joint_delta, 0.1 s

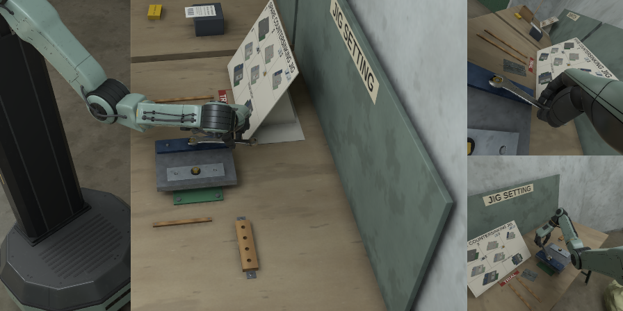R joints -17 38 71 48 -109 -91, 592 314 101, 2 18 -98, -53 84 14, 11, tips 20 40 148, 31 70 150, 8 70 150, -14 52 68. Torso joints 660. Base. Camera 1446 -552 1223, -50 51 -70, 71 70 0

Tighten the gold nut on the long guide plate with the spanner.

R521475541503526553489t503525491i497485495m499489495r500499500 B500500500
